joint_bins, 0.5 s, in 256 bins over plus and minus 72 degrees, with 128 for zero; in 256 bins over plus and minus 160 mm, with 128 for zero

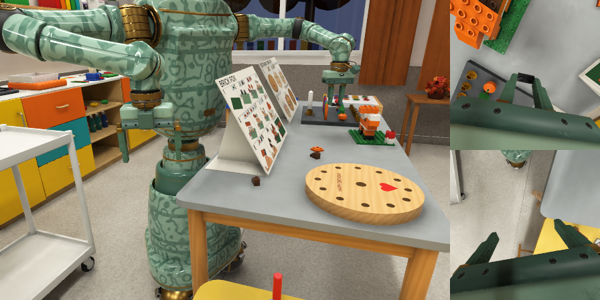R joints 111 91 -118 132 -129 92 -123, 334 -388 852, -1 0 -100, 68 74 0, 110. L joints 106 73 -109 105 -118 91 -37, 456 408 864, -1 -1 -100, -67 -74 1, 31. Torso joints 264. Base. Camera 896 -775 1110, -61 71 -35, 76 65 -1

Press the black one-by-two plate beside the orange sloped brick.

128 128 128 128 128 128 128 255 131 103 130 79 139 137 73 48 128 128 128 128
